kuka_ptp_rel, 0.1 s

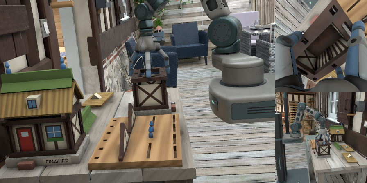R joints 81 -58 12 116 -1 51 -24, 397 -297 175, 1 0 -100, 100 1 1, 144, tips 0 -81 158, 112 0 148, 0 82 159, -112 0 148. Torso joints 586. Base. Camera 315 1115 460, 10 -96 -25, -99 -8 -10

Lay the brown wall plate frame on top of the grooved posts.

PTP_REL {A1 -0.02, A2 0.00, A3 0.42, A4 0.30, A5 0.00, A6 -0.72, A7 0.02}
GRIP(128.8)
